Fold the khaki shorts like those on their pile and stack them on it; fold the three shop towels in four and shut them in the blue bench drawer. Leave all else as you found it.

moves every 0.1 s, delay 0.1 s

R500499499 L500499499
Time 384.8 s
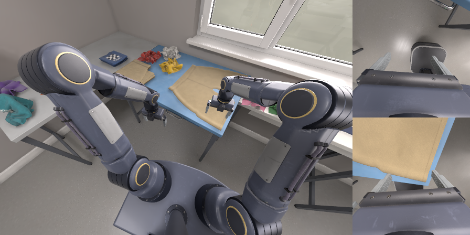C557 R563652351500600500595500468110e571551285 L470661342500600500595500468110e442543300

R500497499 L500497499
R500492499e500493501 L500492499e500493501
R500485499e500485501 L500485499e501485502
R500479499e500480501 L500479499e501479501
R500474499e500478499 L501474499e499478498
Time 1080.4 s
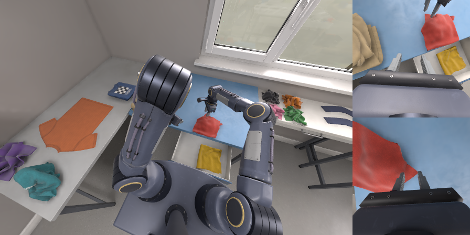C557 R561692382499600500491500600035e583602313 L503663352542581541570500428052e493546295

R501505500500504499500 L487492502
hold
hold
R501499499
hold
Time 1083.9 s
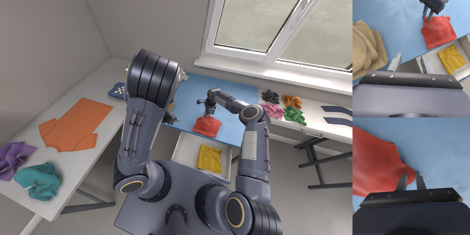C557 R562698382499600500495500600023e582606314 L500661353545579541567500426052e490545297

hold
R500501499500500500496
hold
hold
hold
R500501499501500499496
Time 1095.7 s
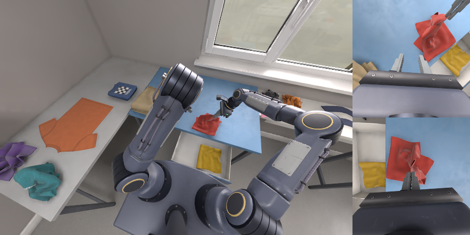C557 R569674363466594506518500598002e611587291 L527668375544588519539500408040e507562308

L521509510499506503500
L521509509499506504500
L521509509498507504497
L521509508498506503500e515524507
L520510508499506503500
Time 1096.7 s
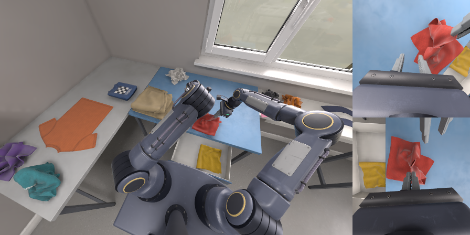C557 R569674363466594506518500598002e611587291 L550680384534594504518498402037e520585316

L518513503498504503497
L517514501499504503500
L516513500499504503500
L515513498499503503500
L514514497499502503500
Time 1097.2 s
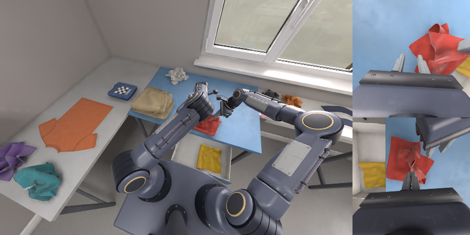C557 R569674363466594506518500598002e611587291 L559687385528596499510496401034e523597318

L508509497
hold
hold
hold
hold
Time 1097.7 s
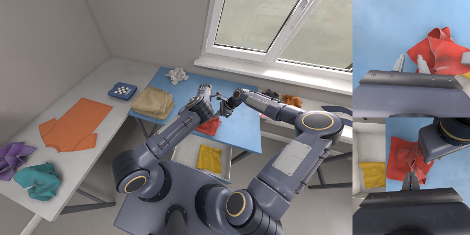C557 R569674363466594506518500598002e611587291 L562691385526597498509496401034e524600319

hold
L499499500
hold
L499499500
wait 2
L502506500499503506500
L504512500498506512500
L504515500499506513500
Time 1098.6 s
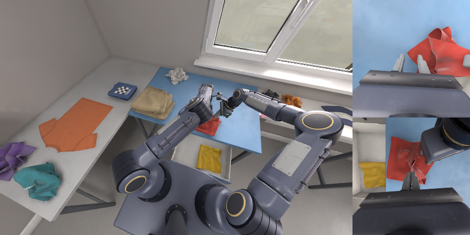C557 R569674363466594506518500598002e611587291 L564693385517598496505495400034e524607321

L502511499500503509500
L501509498500501505500
L500506499
L498504499
L498502499
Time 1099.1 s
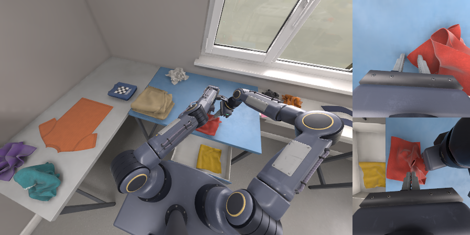C557 R569674363466594506518500598002e611587290 L564698385508600495503495400034e523615323

hold
L499500499
hold
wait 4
L499499498
hold
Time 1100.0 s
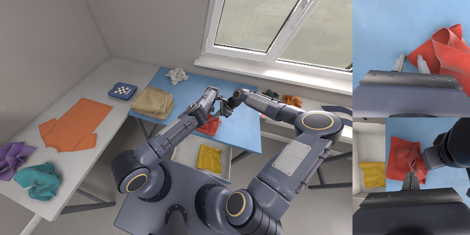C557 R569674363466594506518500598002e611587291 L565699385508600495503495400034e523615323

hold
L498499499
hold
L499499499500500500497
hold
L498499498499500500494
hold
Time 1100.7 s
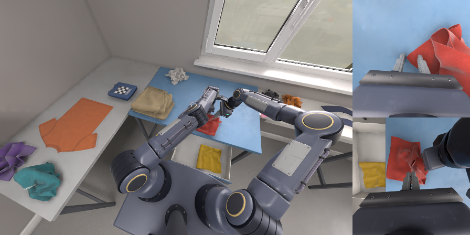C557 R569674363466594506518500598002e611587291 L565699385508600495503494400034e523615323

hold
L499499498499501499497
L499499498499501499493
L499499499499500500500
L499499498499500500497
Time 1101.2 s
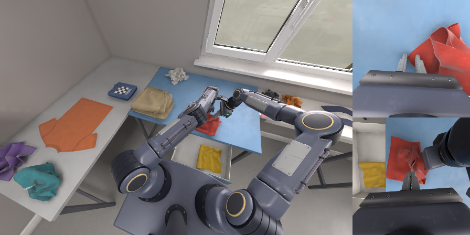C557 R569674363466594506518500598002e611587291 L565699384509599493502493400021e522616324

L498500498499500500500
L498499498499500500497
L498499498498500500500
L499499498499500500497
L499499499500500500492
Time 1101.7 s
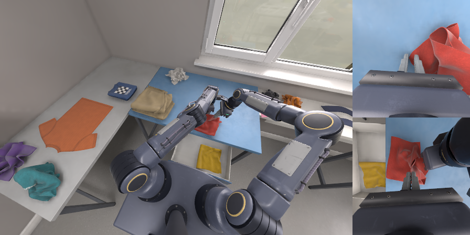C557 R569674363466594506518500598002e611587291 L564699384509599490502490401012e521617325

L499499499
L498499499500500500510
hold
hold
hold
hold
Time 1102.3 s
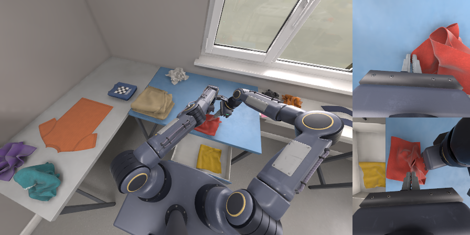C557 R569674363466594506518500598002e611587291 L564699384508599490502490401011e521617325

hold
hold
L499499499500500499493
L499499499500500499493
L499499498500500500493
hold
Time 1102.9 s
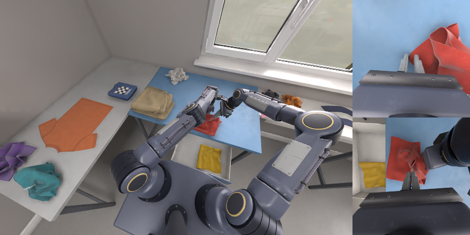C557 R569674363466594506518500598002e611587291 L565698384509599490502490401015e521617325

L498499499500500500494
L498499499
hold
hold
hold
hold
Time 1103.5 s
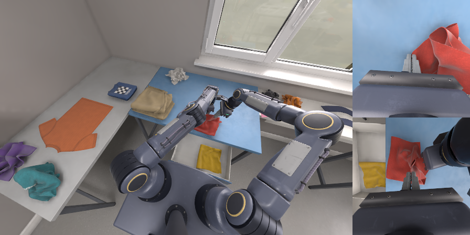C557 R569674363466594506518500598002e611587291 L564698384509599490502490401002e521617325

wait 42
R502496498500500499500 L496492500502497499500
R505494497500501498500 L493484500503494498500e511478485
R505492496500501498500 L492480499504492498500e512475484
R505492496500501498500 L491480499504491499500
R505492497500501498500 L491480499504491499500
